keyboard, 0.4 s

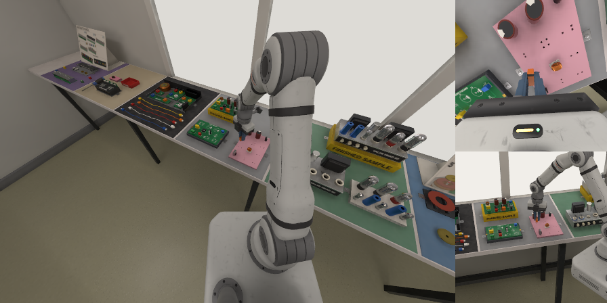R 79 611 559, 1 100 0, 59 0 -81, 11. Base. Head 0 53. Camera 682, 0 80 60, 100 0 0

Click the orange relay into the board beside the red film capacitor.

> a56 r2 w11 q31 x11
